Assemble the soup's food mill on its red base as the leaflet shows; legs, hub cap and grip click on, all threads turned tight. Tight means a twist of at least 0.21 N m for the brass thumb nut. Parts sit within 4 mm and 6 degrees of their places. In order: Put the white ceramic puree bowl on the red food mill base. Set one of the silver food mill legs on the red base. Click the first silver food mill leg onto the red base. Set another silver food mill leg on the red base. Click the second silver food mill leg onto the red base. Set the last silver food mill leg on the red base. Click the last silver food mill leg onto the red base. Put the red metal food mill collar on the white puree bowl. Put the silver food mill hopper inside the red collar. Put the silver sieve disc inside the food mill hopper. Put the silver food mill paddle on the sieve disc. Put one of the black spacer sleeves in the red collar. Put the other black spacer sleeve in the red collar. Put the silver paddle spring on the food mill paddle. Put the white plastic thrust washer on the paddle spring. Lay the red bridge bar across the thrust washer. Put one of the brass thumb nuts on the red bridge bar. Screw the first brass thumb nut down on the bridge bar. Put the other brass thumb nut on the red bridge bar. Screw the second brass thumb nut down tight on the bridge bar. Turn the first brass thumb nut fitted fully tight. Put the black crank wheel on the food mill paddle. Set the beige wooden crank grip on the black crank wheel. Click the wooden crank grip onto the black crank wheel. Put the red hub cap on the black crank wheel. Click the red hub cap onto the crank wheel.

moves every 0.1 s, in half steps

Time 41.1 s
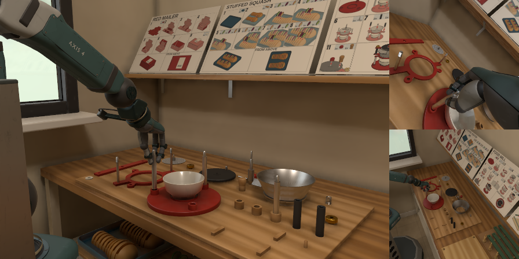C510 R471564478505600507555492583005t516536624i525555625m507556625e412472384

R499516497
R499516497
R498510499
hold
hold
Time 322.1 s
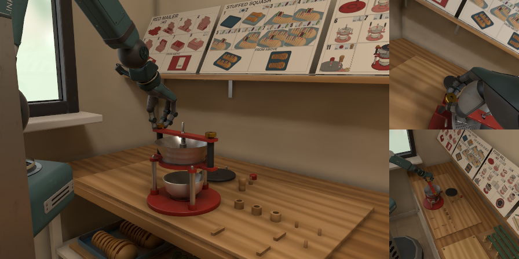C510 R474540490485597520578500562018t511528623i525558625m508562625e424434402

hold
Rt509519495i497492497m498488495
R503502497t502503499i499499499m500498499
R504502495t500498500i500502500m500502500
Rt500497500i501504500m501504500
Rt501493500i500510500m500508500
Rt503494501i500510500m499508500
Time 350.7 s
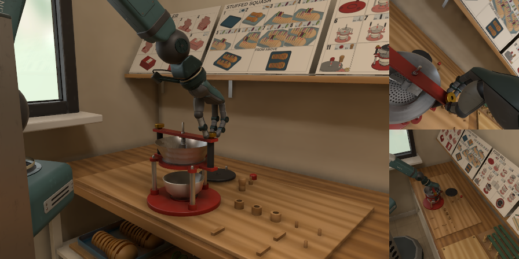C510 R511540456505600494577499564017t511527624i525559625m506561625e430434398

R505500493515526511500t508532488i495483493m499484493
R505500493515526511500
R503500493515526511500t510532488
R504502491516528509500
R505502489517528507500t514532488m499483492
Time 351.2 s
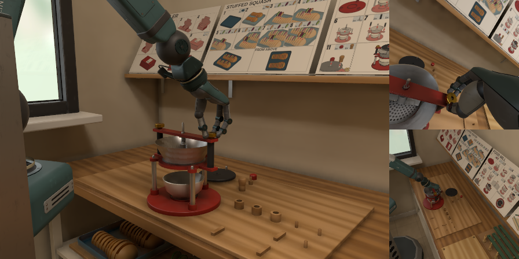C510 R511540456496599510591500541017t508528623i524559625m506561625e430434397

R503502488518528508500
R502502490518528508500
R500502489517526507500t516532487i497482492
R501504492509516504500
R500502496504506502500
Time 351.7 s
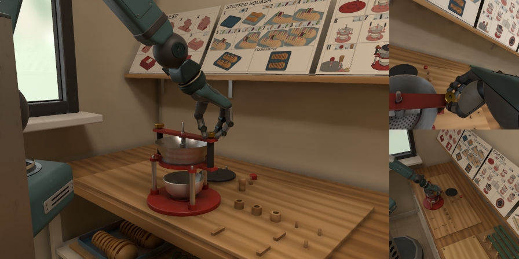C510 R511540455494597524597500523015t510529623i526560626m505559624e429434396

Ri494480491m500487494
R500502500
R500500500t515531488i494478490
hold
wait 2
Rt513526492i499481493m500490496
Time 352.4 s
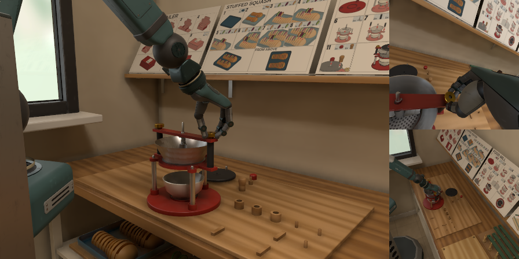C510 R511540455494597524597500523016t510529623i522562626m506559624e429434396

Rt505510498i500493498m500496499
R497502501t500499500i499501500m500501500
Rt500497500i499503500m500503500
Rt500495500i499504500m500504500
R500502500t503492500i499509499m500510500
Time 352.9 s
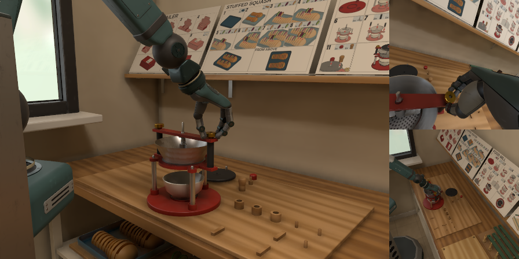C510 R511540455494597524597500523024t510525623i523566626m506563624e429434396

Rt504495500i500509498m500511500
Rt504499501i501505499m501511501
Ri501500500m501503501
Rm500499501
Rt501501500m500497500
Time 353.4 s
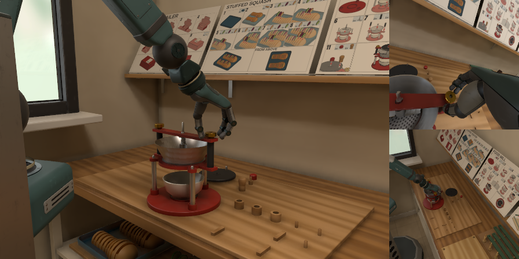C510 R511540455494597524597500523035t514522624i523572625m507573626e429434396

Ri501499500
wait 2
R500500500495492496500
R499500502490484492500
R498498504487480490500
R498498506487476490500
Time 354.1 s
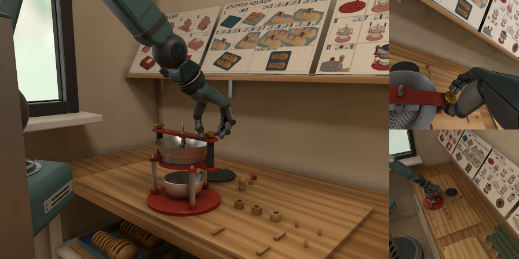C510 R511540455497598518595497533033t515523624i524571625m507571625e429434396

R498500506485476489500
R498500504485476489500
R498500504485476489500
R496498505485476489500
R496500505485476489500
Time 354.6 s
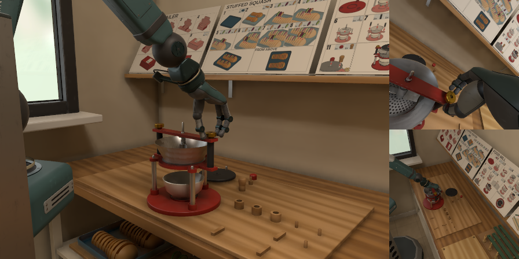C510 R511540455503600505585494552033t515523624i524571625m507571625e429434397

R497500503485476489500
R498500504485476489500
R498500506485476489500
R496500505487476490500
R497500503488476488500
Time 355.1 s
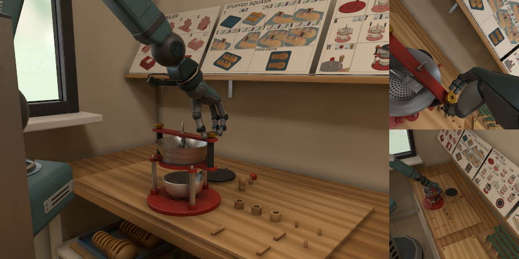C510 R510540456515599492569496573033t515523624i524571625m507571625e429434397

R497500503486476488500
R497500503485476489500
R497500503487480490500
R497500503490482492500
R497500501493490495500
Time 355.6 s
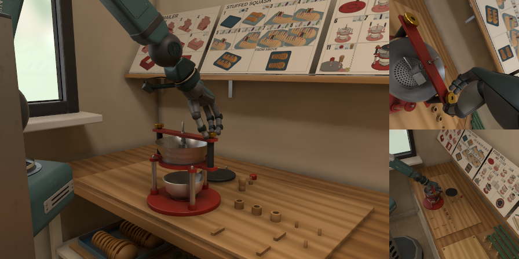C510 R510540456527595485553499585033t515523624i524571625m507571625e428434397

R500500500
hold
R500500500500500500500t500504500i500495500m500495500
hold
Rt500504500i500495500m500495500
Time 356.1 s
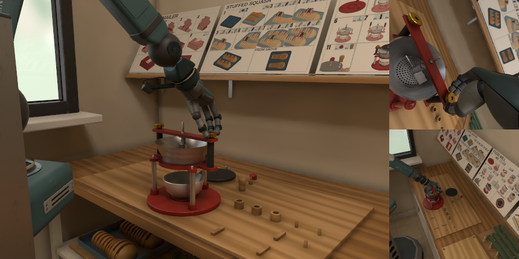C510 R510540456528594484550500586027t515525624i524567626m507567625e428434397

Rt500499500i500494500m500495500
Ri500495500m500495500
Ri500494500m500495500
Ri499494500m500500499
Rt501507499i499497499m500497499
Rt502520495i498492497m499492496
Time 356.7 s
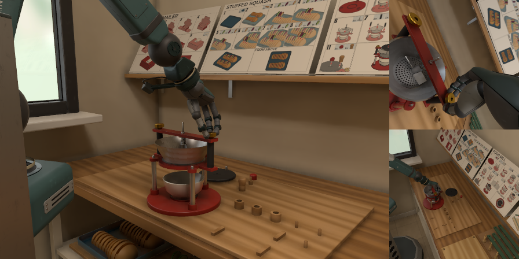C510 R510539456529594484550500586024t515523624i524561626m507563625e428434397

Rt503531489i497486494m499486494
Rt502526491i498487495m499488495
hold
Rt502528490i498485494m499486494
Rt502531488i497483493m499485493
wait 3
R505500498504510506500
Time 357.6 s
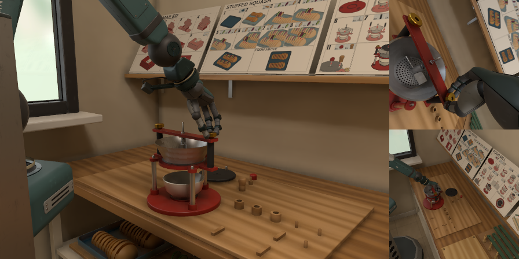C510 R510540456528595484551499586019t515527624i523561626m505562625e428434397

R508498497509522515500t501528490i498484494m500486494
R508498497512526518500t502529489
R508498497513526516500t503531488i498484494m500485493
R507498494514526514500
R507498494514528514500
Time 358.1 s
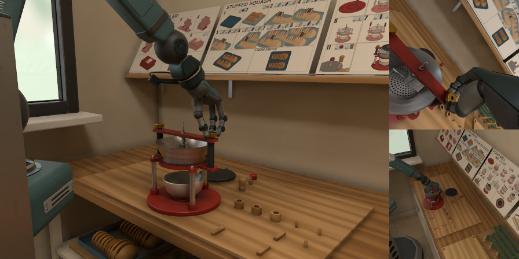C510 R510540456512599489569500573018t513528624i525560625m505562625e429434398

R507498494514528512500
R505500493515528511500
R505500493515526511500
R505498493515526511500t508529489
R505500493515528511500
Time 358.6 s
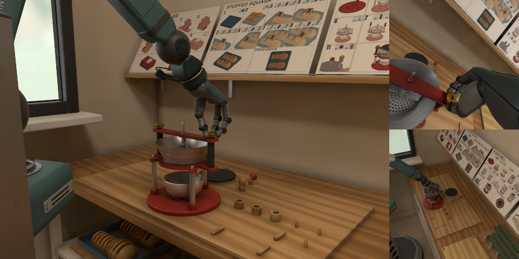C510 R511540456500600502584499554017t509529623i525559625m505562625e430434397

R503500493516528509500t510529489
R504500491516528509500
R504500491518528508500t513529489i496486494m500484493
R502502490518528508500
R502502490519528506500
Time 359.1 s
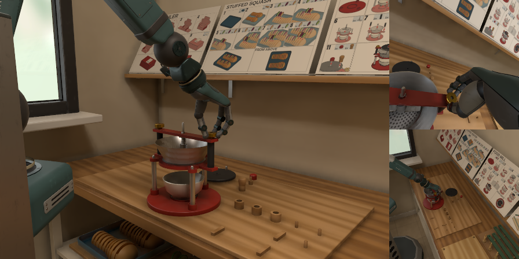C510 R511540455495598520596499529016t507529623i525559625m505562625e429434397

R501502492513518505500t516529489i496485493
R501502492506508502500
R502502496
Rt515529488i495481492m501488494
Rt512524492i496485494m500491496
